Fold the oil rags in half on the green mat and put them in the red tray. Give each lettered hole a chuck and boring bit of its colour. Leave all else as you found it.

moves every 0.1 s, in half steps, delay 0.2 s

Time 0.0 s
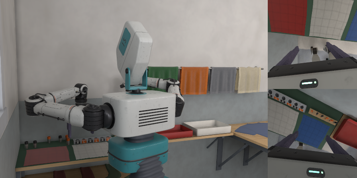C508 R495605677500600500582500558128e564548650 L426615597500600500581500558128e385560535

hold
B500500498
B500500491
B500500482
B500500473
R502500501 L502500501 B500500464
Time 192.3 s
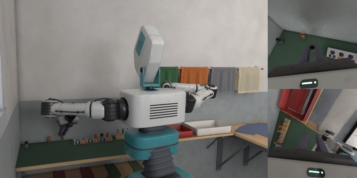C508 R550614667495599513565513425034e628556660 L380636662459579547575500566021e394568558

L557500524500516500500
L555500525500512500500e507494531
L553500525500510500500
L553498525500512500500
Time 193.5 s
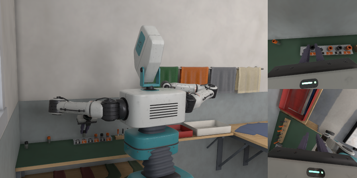C508 R550614667495599513565513425034e628555660 L414636678474579556590500543021e399569575

L528510511
L522512509
L513508505
hold
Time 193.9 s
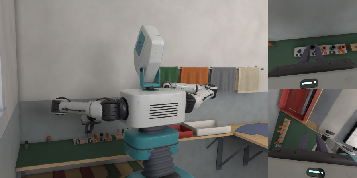C508 R550614667495599513565513425034e628555660 L421638681475579556592500540021e401570579

hold
L501504498
L501506498
L500508500
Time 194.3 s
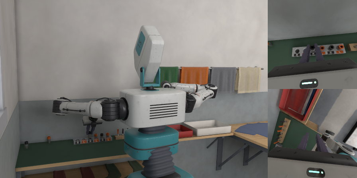C508 R550614667495599513565513425034e628555660 L423639682475579556592500540021e402570581

L500510500
L500512500
L500512500
L500512500
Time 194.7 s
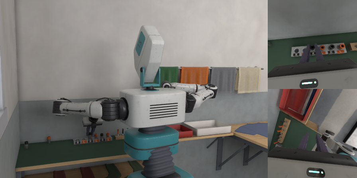C508 R550614667495599513565513425034e628555660 L423641682476579556592500540021e402571581

L500512500
L500512500
L500512500
L500508500
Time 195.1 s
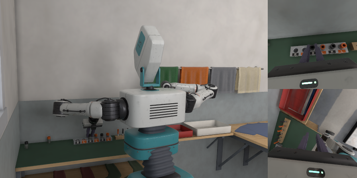C508 R550614667495599513565513425034e628555660 L423644682475579556592500540021e402573581

L500510500
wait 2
L500506500
L500502500500500500514
hold
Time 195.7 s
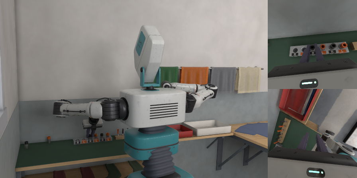C508 R550614667495599513565513425034e628555660 L423645682475579557592500540021e402574581

hold
hold
hold
hold
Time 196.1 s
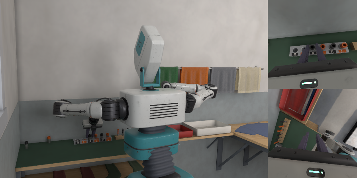C508 R550614667495599513565513425034e628556660 L423645682475579557592500540035e402574581

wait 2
L502484494
L504470489
L504464489
L502468490
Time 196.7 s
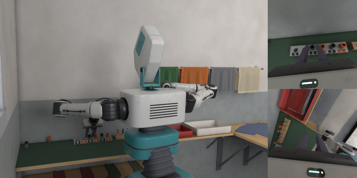C508 R550614667495599513565513425034e628555660 L423643681475579557592500540035e402573581

L499476491
L494484489498498499500
L478490485496494499500
L464492482496492499500
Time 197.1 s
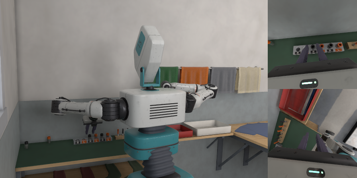C508 R550614667495599513565513425034e628555660 L423637679475579557592500540035e401570578

L450496479498492499500
L443498476496492499500
L444498478496490499500
L447498482498490499500
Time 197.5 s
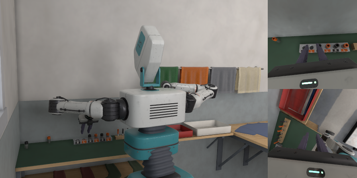C508 R550614667495599513565513425034e628555660 L416635675473580554589500545035e399568574

L446500484498490499500e493490480
L444500485496490499500
L441500486496488499500
L442500489499488497500
